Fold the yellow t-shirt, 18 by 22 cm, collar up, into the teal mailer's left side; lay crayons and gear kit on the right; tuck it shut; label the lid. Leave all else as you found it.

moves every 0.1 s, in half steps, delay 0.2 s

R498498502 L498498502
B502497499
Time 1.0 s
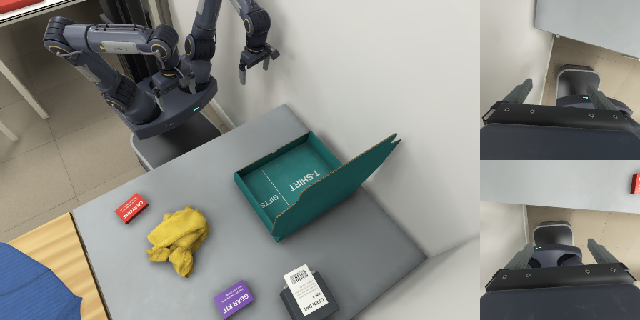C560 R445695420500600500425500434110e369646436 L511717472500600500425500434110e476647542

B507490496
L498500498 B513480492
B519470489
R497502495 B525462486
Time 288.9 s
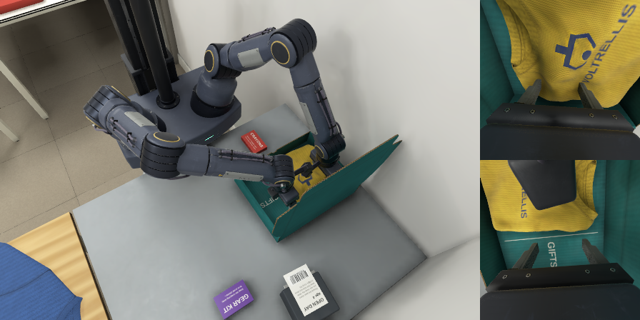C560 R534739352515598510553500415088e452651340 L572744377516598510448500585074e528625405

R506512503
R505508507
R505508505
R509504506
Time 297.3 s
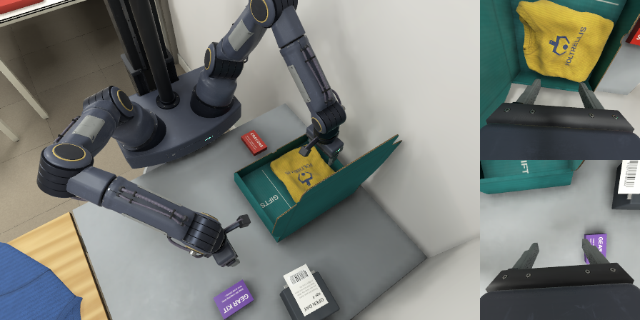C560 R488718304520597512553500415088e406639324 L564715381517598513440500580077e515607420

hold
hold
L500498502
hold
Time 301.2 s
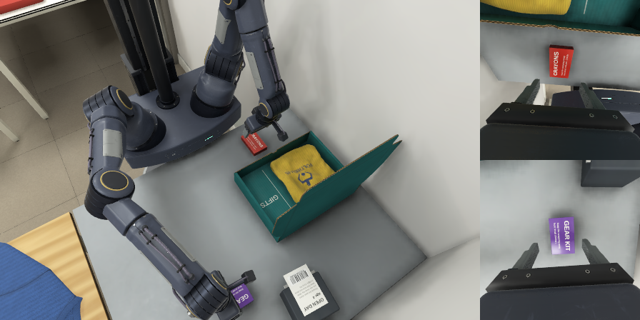C560 R491728274518598511553500415088e422660320 L511723411482594529415500447080e497600425

R506530501 L497544508e508524445
R506530501 L497544508e513526450
R506528501 L497544508500500500500
R506526501500502500500 L499542506
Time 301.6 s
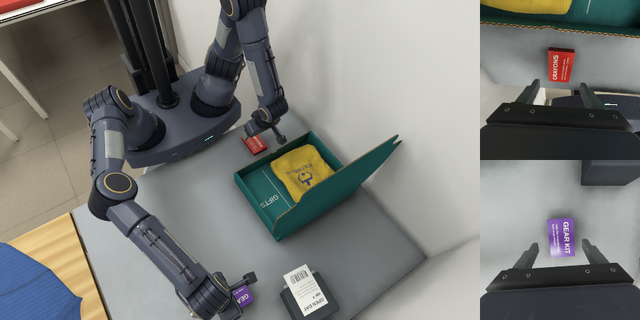C560 R492732274518598511552500415088e424663320 L510729412482594529415500447080e498603418

R502528500 L499538504
R500526500 L500530502
R500526502 L498524502
R500524502 L498524502
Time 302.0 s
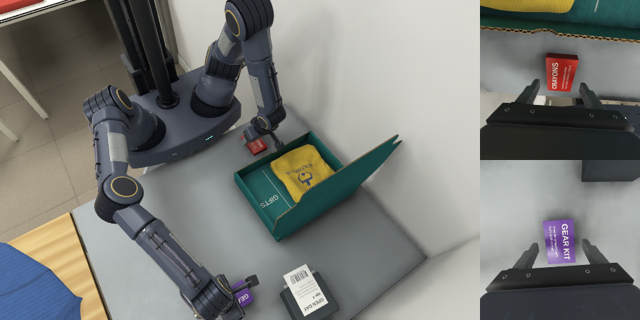C560 R493739273518598511552500414088e426667320 L510739413482594529415500447080e502609408

R498524502 L500524502
R498522502 L500522500
R499514504 L500514500
R500502502
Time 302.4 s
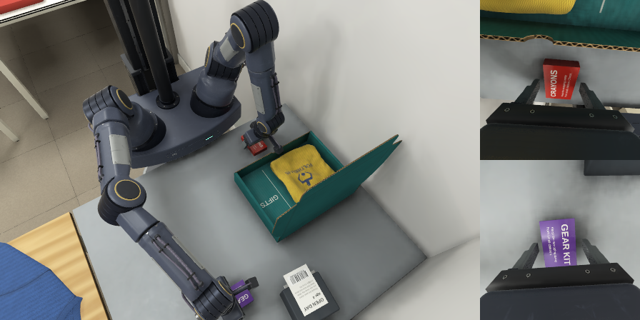C560 R493744273518598511552500414088e426670319 L510744413482594529415500448080e505613403

hold
hold
hold
hold
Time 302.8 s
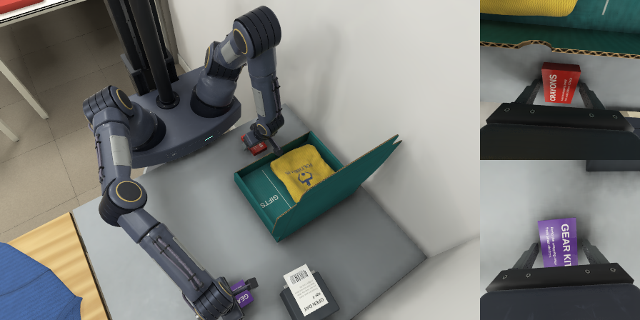C560 R493746273518598511552500414088e426671319 L510746413482594529415500447080e506614402

hold
R501498504
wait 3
R498498502500500500496 L500500502500500500496
hold
L500498502
R500498502
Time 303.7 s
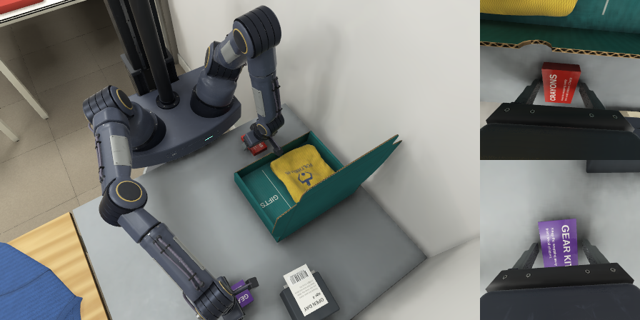C560 R493746274518598511552500414088e427671319 L510746413482594529415500447080e506614402

R500498502498500500496
L500500502500500500496
R498498502500500500496
L500500502500500500496
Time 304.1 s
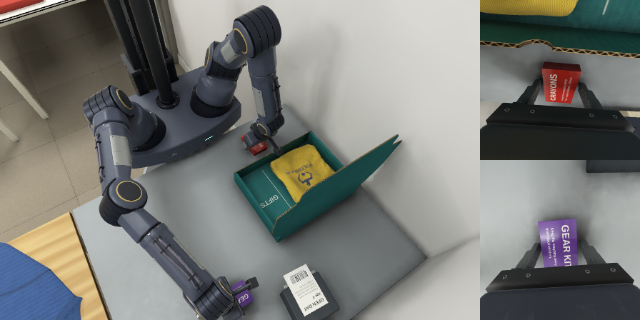C560 R493746274518598511552500414080e426671319 L510746413482594529415500447076e506614402

R499498504500500500496
L498498502500500500496
R500498502500500500496
L500500500500500500496
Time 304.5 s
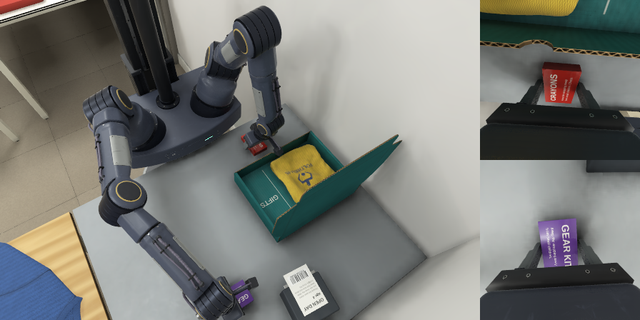C560 R493746274518598511552500414072e426671319 L510746413482594529415500447068e506614402

R500498502500500500496 L500500500
L500498502500500500496
R498498502500500500496
L500500502498500500496
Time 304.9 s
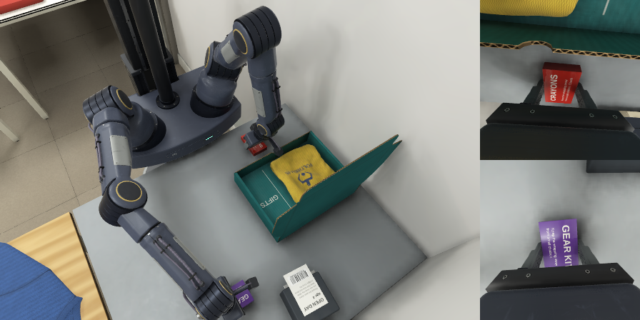C560 R493746274518598511552500414065e427671319 L510746413482594530415500447060e506614402

R500498502500500500496
hold
R500498502500500500505 L500498502500500500505
hold
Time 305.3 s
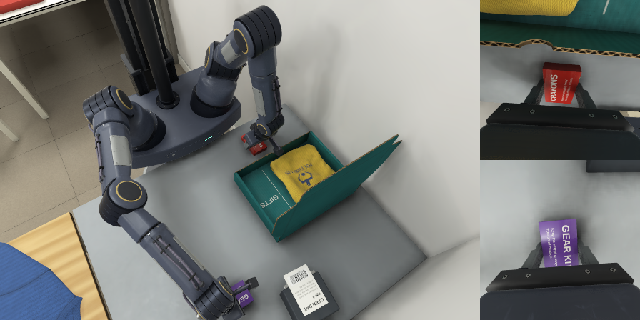C560 R493746274518598511552500414064e427671320 L510746413482594529415500447060e506614402

hold
R497484504 L498482500
R497470504 L498464498
R497460504 L498456500
R497464504 L500458502
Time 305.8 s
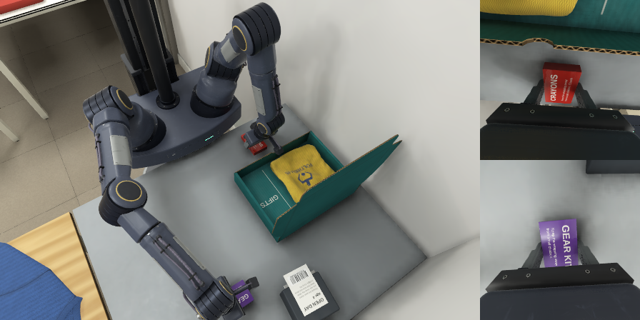C560 R493744274518598511551500414064e427670320 L510744412482594529415500447059e505613403

R498464502 L500458500
R497462506e492486501 L498458498
R491456517500510500500 L499458486
R481450527500522500500 L501456474
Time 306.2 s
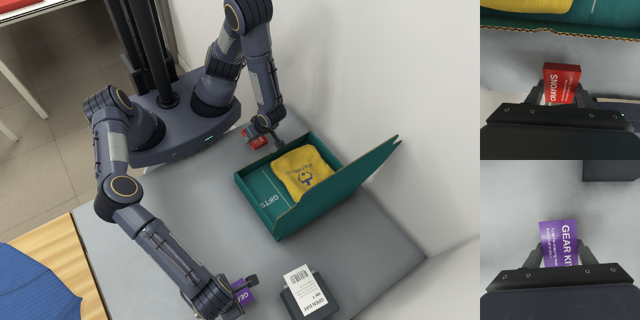C560 R493737274518598511552500414064e425666320 L510735412482594529415500447059e501606412

R480448533500526500500 L499456469
R480450533500526500500 L500458467
R482464535500526500500 L503474458e485502491
R481480539500528500500 L505490448
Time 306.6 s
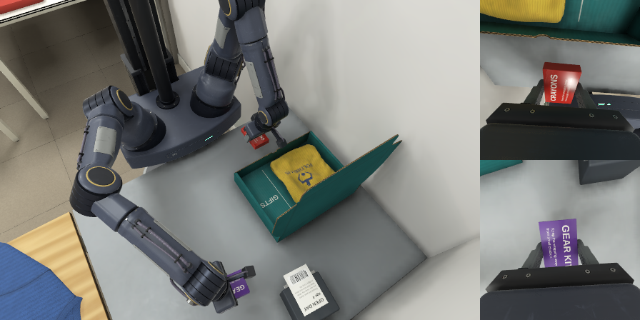C560 R489727279519598508538500407064e417655320 L510725406482594529415500447059e497602419

R481492539502530500500 L506498444
R483492540502532500500 L506500444
R483492540500530500500 L506500444
R481490539500530500500 L506498444
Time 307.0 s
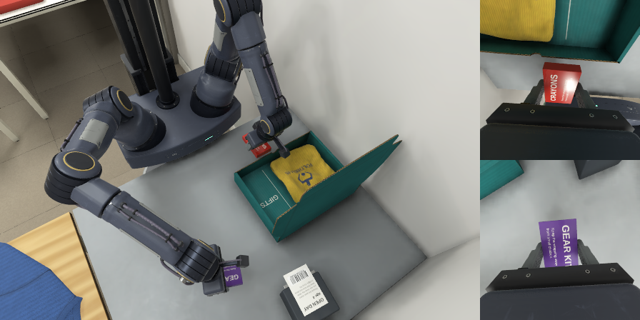C560 R485723287521598504516500401064e409644322 L511723395482594529415500447059e494603415

R481490539500530500500 L508498446
R483490540500530500500e482468519 L508498445
R483492538500528500500 L508498446
R483492540502530500500 L506500444
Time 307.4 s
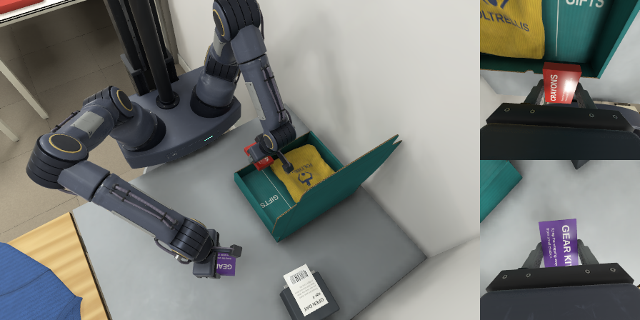C560 R481721295521598498493500400064e404634327 L513723382482594529415500447059e494607408

R487492538500530500500 L504508454
R492496535500530500500 L505518462
R494498532500530500500 L506522467
R495498530500528500500 L505520470
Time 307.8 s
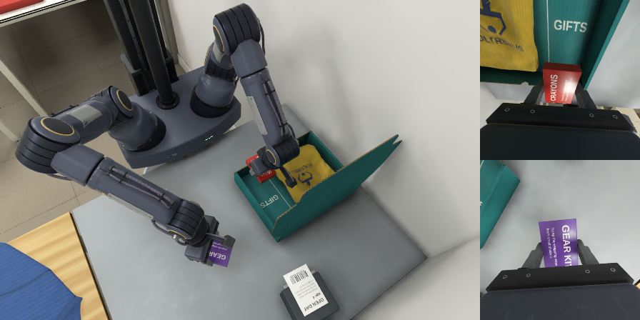C560 R478720303520598494471500404064e402627332 L514724371482594529415500447059e494612401

R496498520500516500500 L503512482
R499498508500506500500
hold
hold
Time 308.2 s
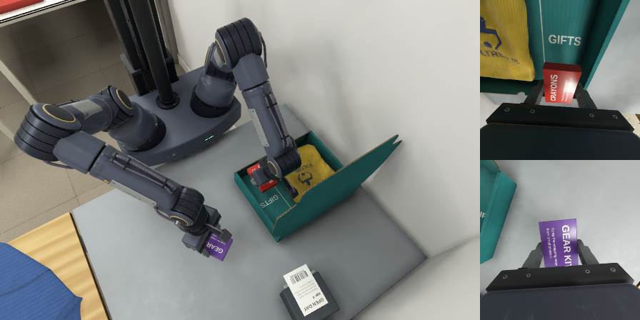C560 R478720308519598491456500410064e403623336 L515728366482594529415500447059e495617395

hold
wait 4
L500514502
L500530502e500518478
L502538502e501524474
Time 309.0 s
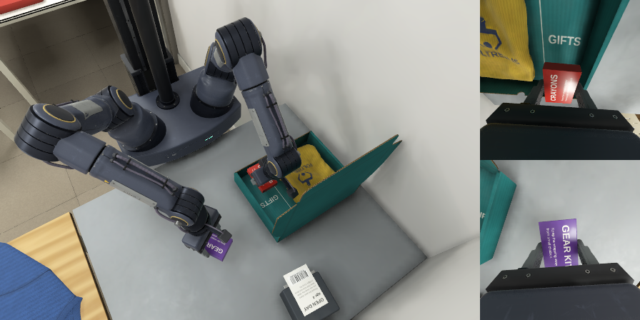C560 R478720308519598491456500410064e403623336 L515728366482594529415500447059e495617395

R498498502 L502538502
L500538502
L500534502
L500526500
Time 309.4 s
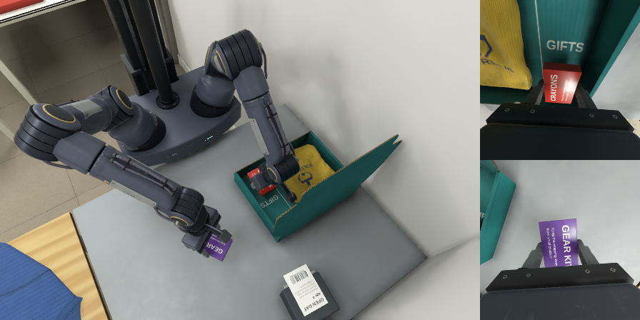C560 R477720308519598491456500410064e403622336 L515736366482594529415500447059e496621391

L500518500
L500514502
L500514502
L500514502
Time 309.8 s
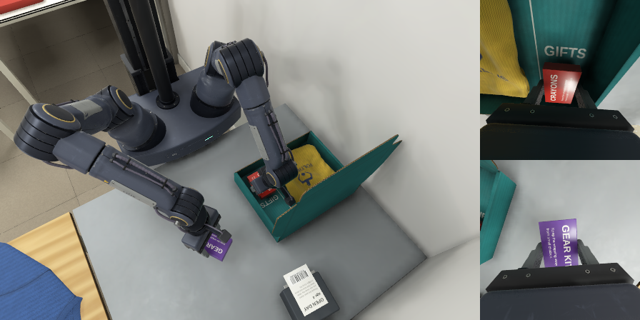C560 R477720308519598491456500410064e403622336 L516742366482594529415500447059e497625388

L500514502
hold
hold
hold
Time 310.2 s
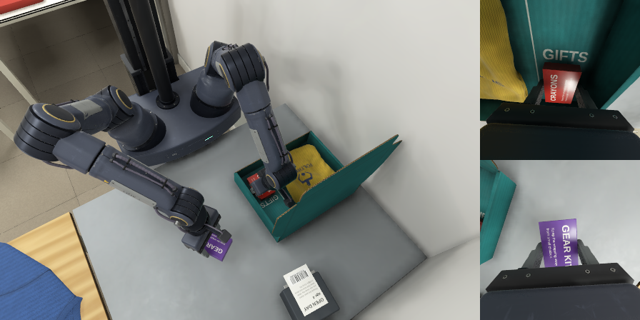C560 R477720308519598491456500410064e403622336 L515745366482594529415500447059e498627386

L500498502500500500511
hold
hold
hold
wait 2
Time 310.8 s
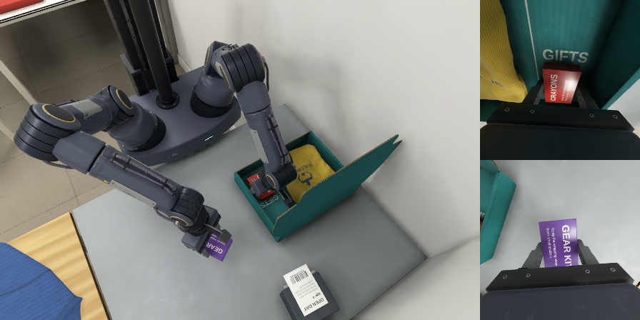C560 R477720308519598491456500410064e403622336 L515745366482594529415500447069e498627386

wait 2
L500490500
L502480500
L502474500
L500474502
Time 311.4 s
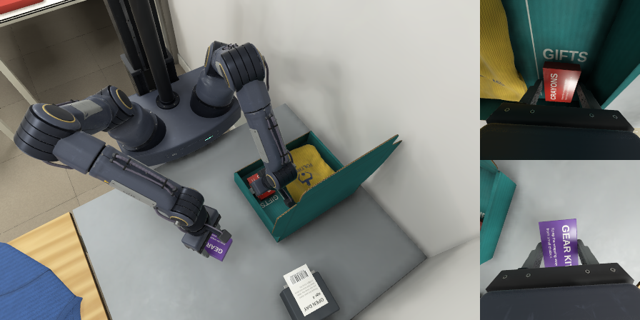C560 R477720308519598491456500410064e403622336 L516744365482594529415500447070e498627386

L500476502
L502474500
L502466500
L502458500498500500500
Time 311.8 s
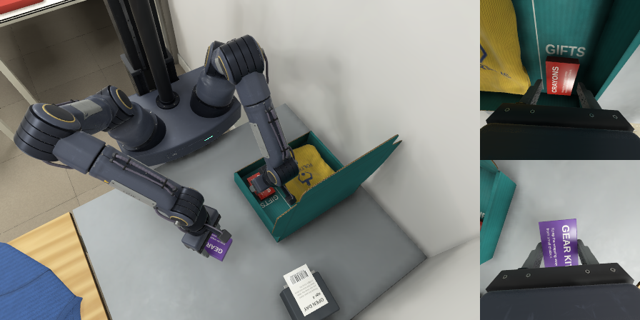C560 R477720308519598491456500410064e403622336 L516739365482594529415500447070e497624389

L504454501496500497500
L504454501
L504454501498500498500
L504456499498500500500e491482519
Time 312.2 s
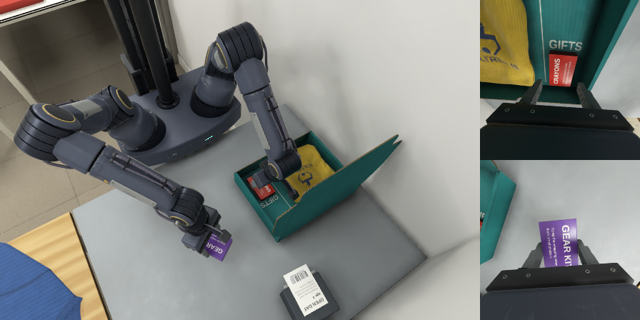C560 R477720308519598491456500410064e403622336 L517730365483595527415500447070e496619394

L502472500498500500500
hold
hold
hold
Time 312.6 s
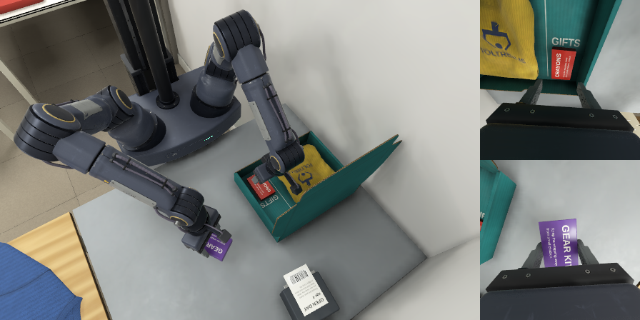C560 R477720308519598491456500410064e403622336 L517723365484595526415500447070e494614398

hold
R515498517500512500500 L518484511494506497500
R529496530500524500500 L537466521491512496500
R536494537500528502500 L546458528489516494500
R532496534500526500500 L544462526489516494500
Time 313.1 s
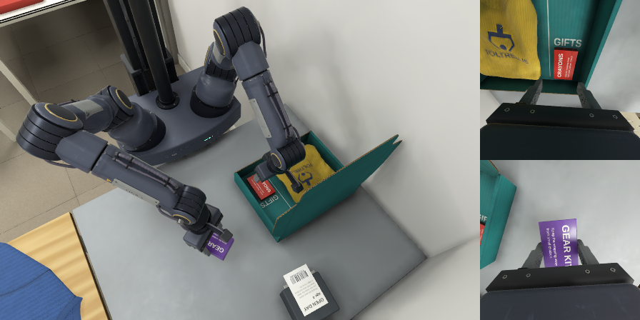C560 R480720310519598490450501413064e404622336 L520720366486596524413500450070e495613399

R531498534500526500500 L542462524489514494500
R534498535500526500500 L544462526489514494497
R546496537500522500500 L540470527491520496500
R558496539500516500500e553508511 L534480526494522499500
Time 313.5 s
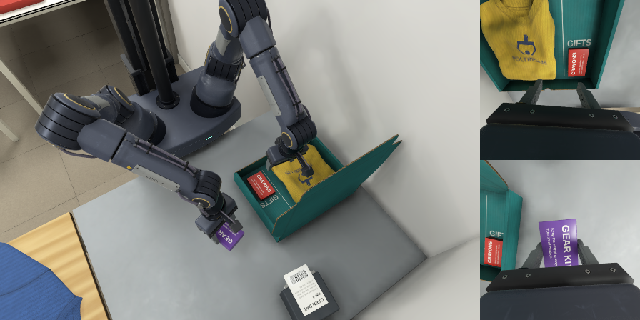C560 R487720317516598487434500425064e413620340 L530712371492598517408500460070e498607410

R562498541500514500500e555512510 L532484524494522499500
R562498541498514500500e556512514 L530484524494522497495
R562498540498514498500e558514518 L530484526494522497500
R562498541500514498500 L532484526492524499500
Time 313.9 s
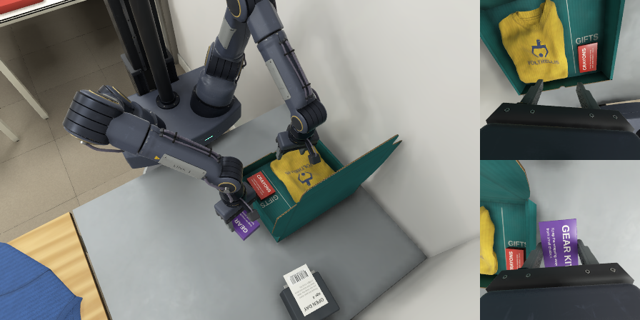C560 R499719325513598485425500434064e424621343 L538708377496599513403499476063e501603419

R562498541500512500500 L532486524492524499500
R562500540500512500500 L530486524494522499500
R554508528500510498500 L521488518494520499500
R545514520500506498500 L512492512494516499497
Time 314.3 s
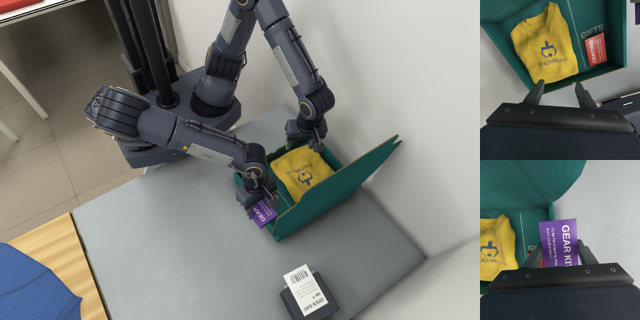C560 R514719334512598483418500442064e436623348 L545705382499600508400500493062e505601427

R544518518500504500500 L508494510494516499500
R542518516500504500500 L510494512494514499500
R544520516 L510494512494514499500
R540518515498504500500 L508494510494514501500
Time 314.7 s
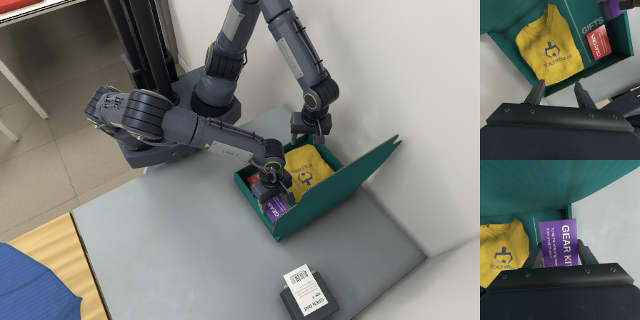C560 R524723339511598483416500446064e447629352 L548703385500600503400500506059e507600432

R523510508 L503496507
R506502503 L499498504
L496498499500502498500
hold
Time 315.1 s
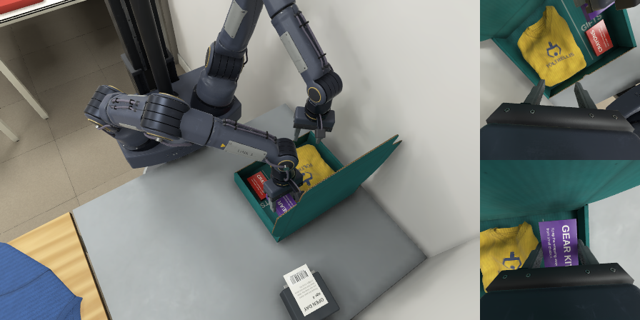C560 R531726341510598482414499448064e455635355 L550703386500600500401500514059e508600436

L498498502500500500500
L498498502
hold
L496498499
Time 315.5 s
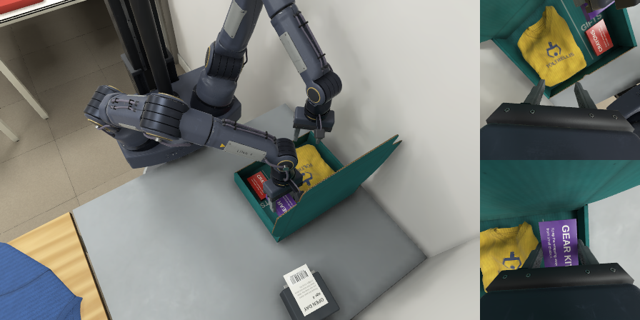C560 R531726341511598482414500448064e454634355 L550703386500600500401500514059e508600436

R496498499 L494498499
hold
hold
hold
R498510500
